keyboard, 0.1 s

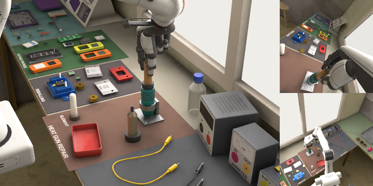R 23 654 1237, 1 100 0, -23 1 97, 18, tips 21 44 177, 34 84 178, 9 82 178, -14 57 93, -30 56 83. Camera 844, 0 52 85, 100 1 0

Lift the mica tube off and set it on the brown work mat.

> r1 x15 index 0 -1 0 middle 0 -1 0 ring 0 0 -1
